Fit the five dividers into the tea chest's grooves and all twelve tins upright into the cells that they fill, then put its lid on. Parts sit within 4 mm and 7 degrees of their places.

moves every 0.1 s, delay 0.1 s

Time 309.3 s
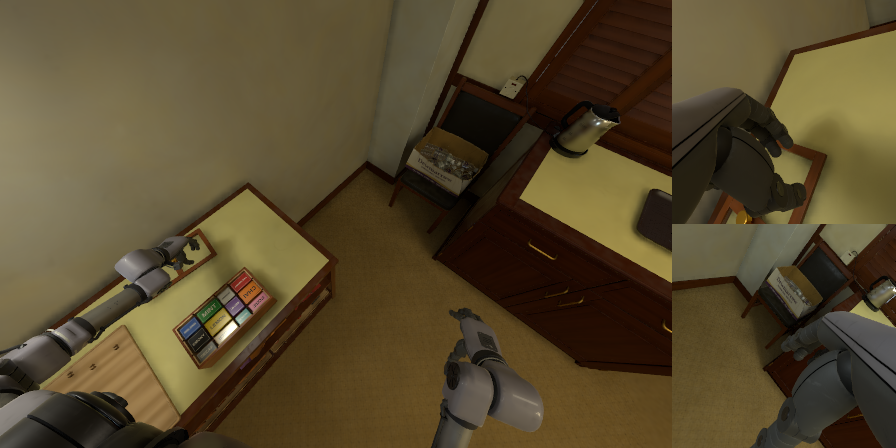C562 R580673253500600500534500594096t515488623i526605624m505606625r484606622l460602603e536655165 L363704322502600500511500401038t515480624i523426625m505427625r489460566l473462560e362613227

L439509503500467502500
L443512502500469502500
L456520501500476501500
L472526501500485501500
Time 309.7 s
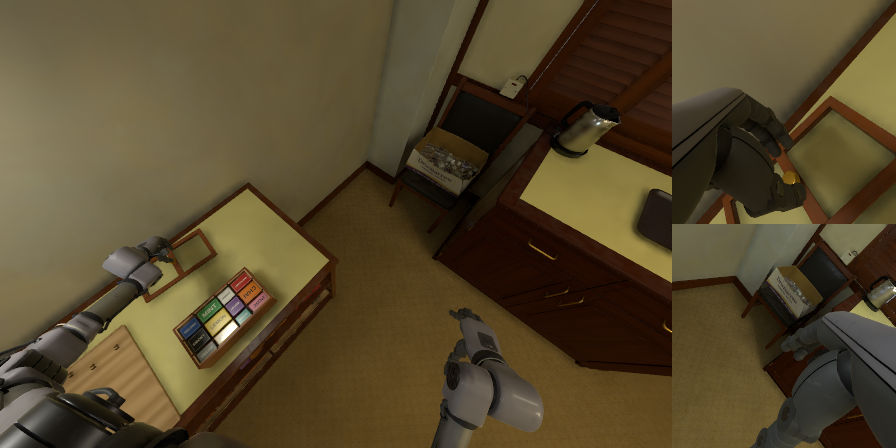C562 R580673253500600500534500594096t515488623i526605624m505606625r484606622l460602603e535655165 L338707323501600500555499416038t515480624i523426625m505427625r489460566l473462560e367620232

L487525500500492501500
L496520499
L499511499
hold
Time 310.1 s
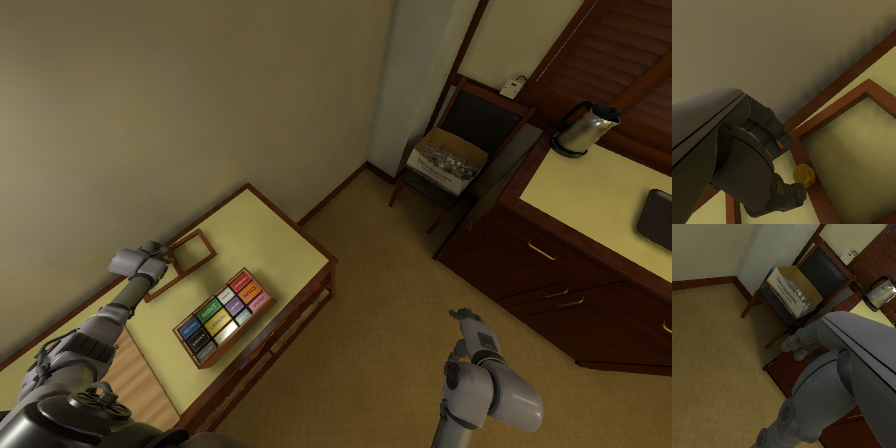C562 R580673253500600500534500594096t515488623i526605624m505606625r484606622l460602603e535655165 L331717324501600500566499425038t515480624i523426625m505427625r489460566l473462560e377630239

hold
L500501499
hold
hold
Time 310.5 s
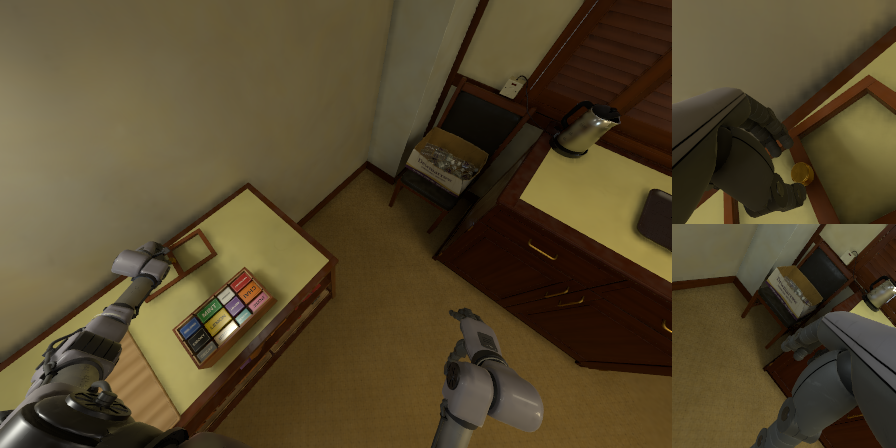C562 R580673253500600500534500594096t515488623i526605624m505606625r484606622l460602603e535655165 L331718323501600500566500425038t515480624i523426625m505427625r489460566l473462560e378631239

L499500500
hold
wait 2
L499504500
L498509500499499501500
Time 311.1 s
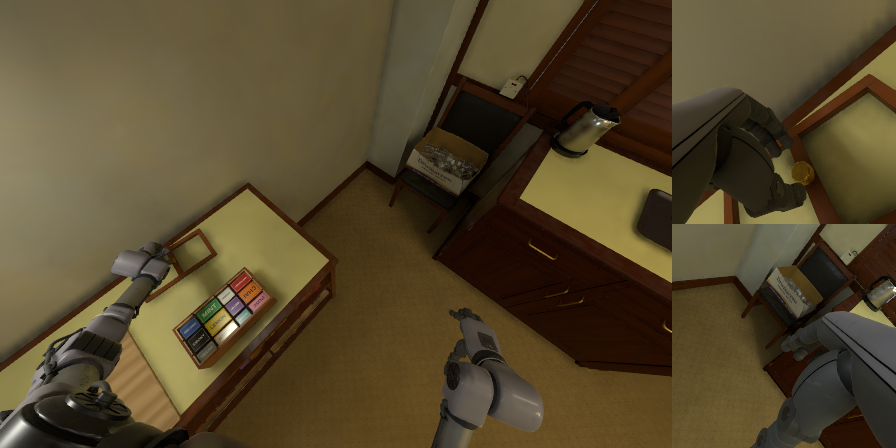C562 R580673253500600500534500594096t515488623i526605624m505606625r484606622l460602603e536655165 L331718323501600500566500425038t515480624i523426625m505427625r489460566l473462560e378631240

L499514500
L499516501t500498500i500502500m500502500
L500514500t500495500i500505500m500505500
L500511500m500505500
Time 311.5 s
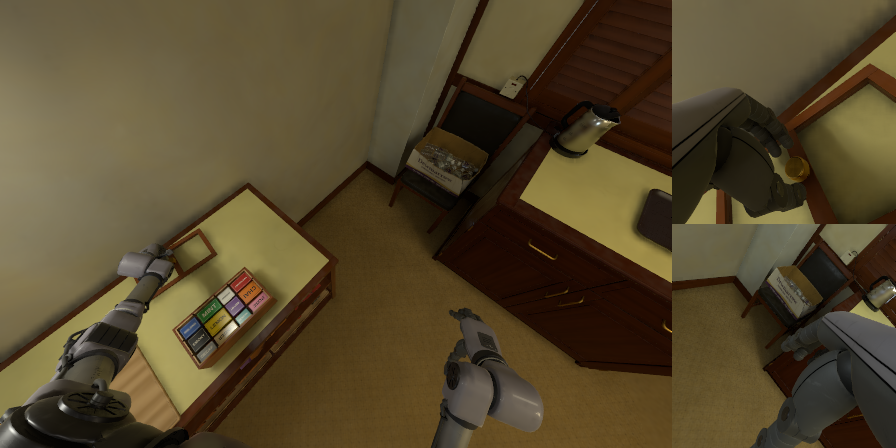C562 R580673253500600500534500594096t515488623i526605624m505606625r484606622l460602603e535655165 L330724324500600499567500426036t515479624i523427625m505428625r489460566l473462560e384635246

L500508500t500495500i500505500m500505500
L500504501t500496500i500505500m500505500
Lt500496500i500505500m500505500
Lt500496500i499505500m500505500
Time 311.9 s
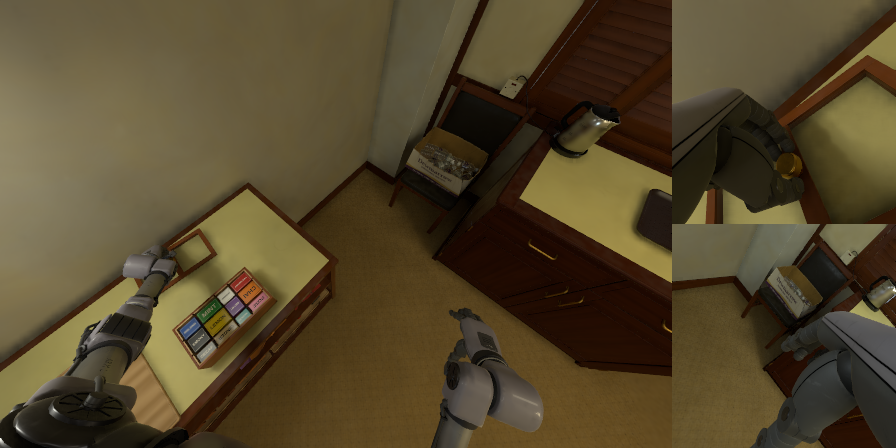C562 R580673253500600500534500594096t515488623i526605624m505606625r484606622l460602603e535655165 L330727324500600499567500426024t515473624i522434625m505435625r489460566l473462560e387635249

Lt500496500i500501500m500505500
Lt500499500i500502500m500501500
Lt502485495i499509497m500507496r500499499l500500499
Lt503471488i499516494m500514493r500500497l500500497
hold
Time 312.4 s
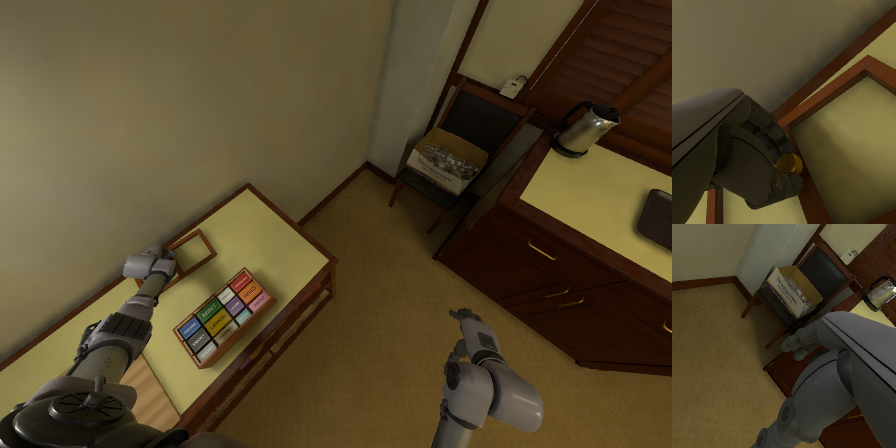C562 R580673253500600500534500594096t515488623i526605624m505606625r484606622l460602603e536655165 L330727324500600499567500426018t515470624i522436626m505438625r489460565l473462559e387635249

Lt503472489i499516495m500514494r500500497
Lr500500497l500500498
Lt504473489l500500498
Lr500500497l500500498
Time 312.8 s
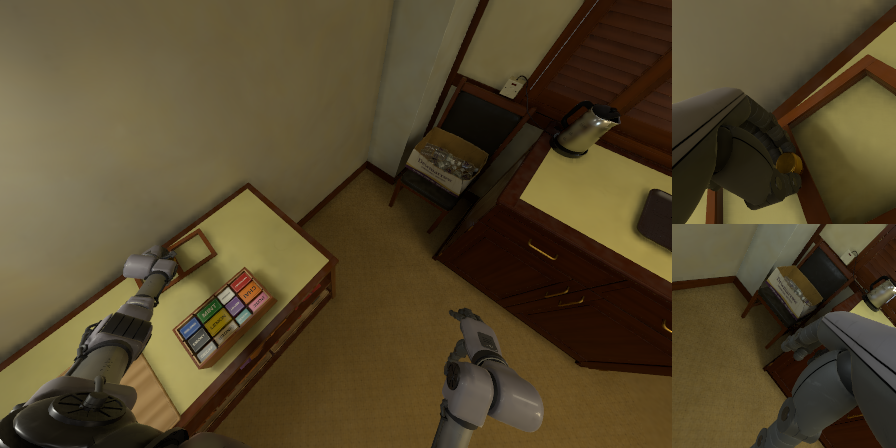C562 R580673253500600500534500594096t515488623i526605624m505606625r484606622l460602603e536655165 L330727324500600499567500426017t514469624i522436625m505438625r489460561l473462556e387636249

L501500500i499516494r500499497l500500498
hold
Lr500499498l500499498
L500494501
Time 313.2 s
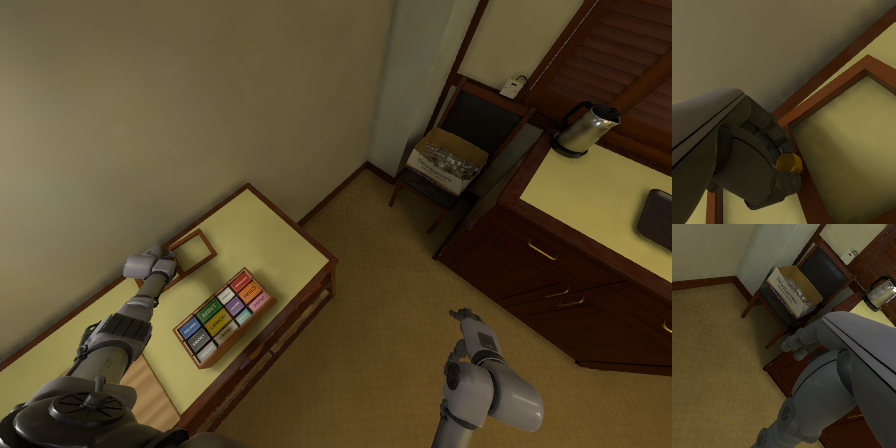C562 R580673253500600500534500594096t515488623i526605624m505606625r484606622l460602603e535655165 L330727324500600499567500426016t514469624i522436625m505438625r488459558l473462553e387636249

L500484501
L498469500t504471488i499517494m500514493r500499499l500499498
L499455499t505467485i498519493m500516492
L510449496t505464482i498521492m500518491r500499499
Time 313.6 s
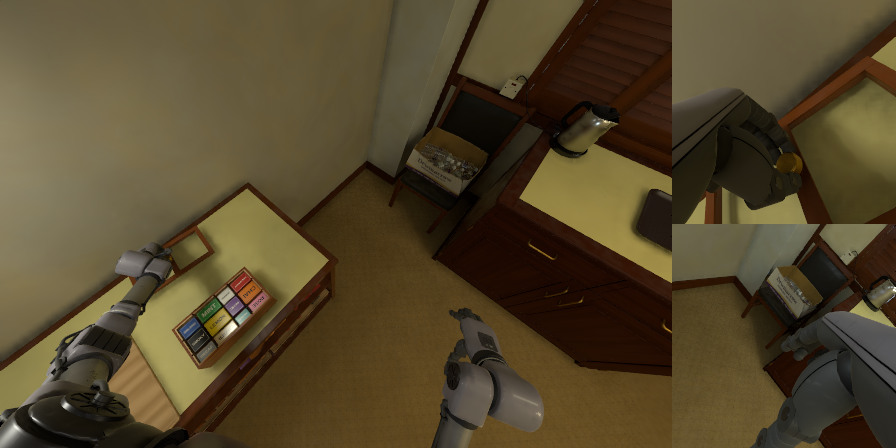C562 R580673253500600500534500594096t515488623i526605624m505606625r484606622l460602603e536655165 L330715323499600499567500426016t515469624i522436625m505439625r488458556l472461551e376629238

L526450490500499499500t506462481i498522491m500519490r500499499l500499500
L542463483l500499500
L553480478500499499500
L558491475500498499500
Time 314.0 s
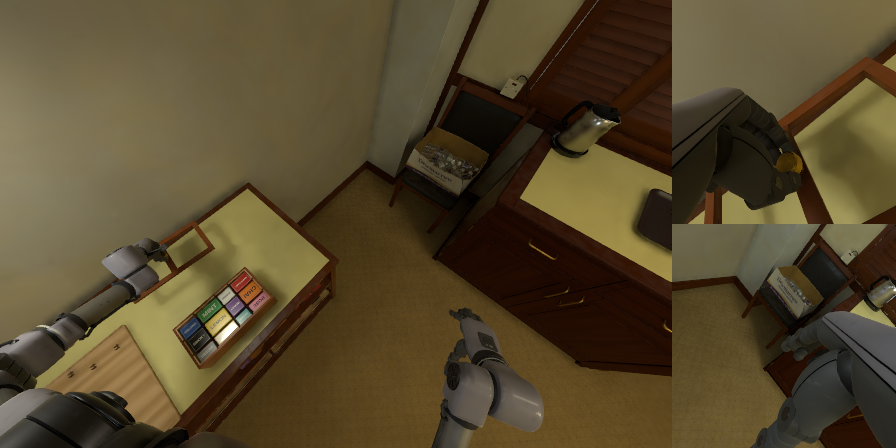C562 R580673253500600500534500594096t515488623i526605624m505606625r484606622l460602603e536655165 L343700318499600500568501426016t515468624i522436625m505439625r488457556l472460551e361611230

L558494472
L556496469499498499500
L553498466499498499500
L552500461499498499500
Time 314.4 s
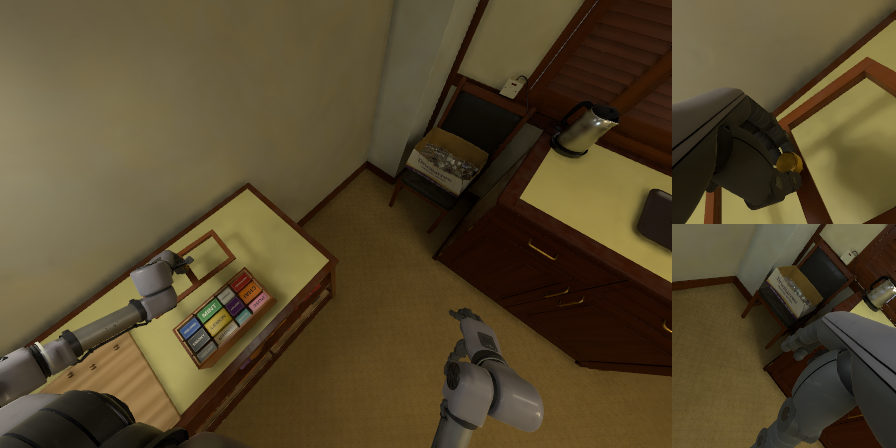C562 R580673253500600500534500594096t515488623i526605624m505606625r484606622l460602603e535655165 L370698303499600500570501429016t515468624i522436625m505439625r488457556l472460551e360609220

L549502457500498499500
L546504456500498499500
L543505456
L537505460499498500500
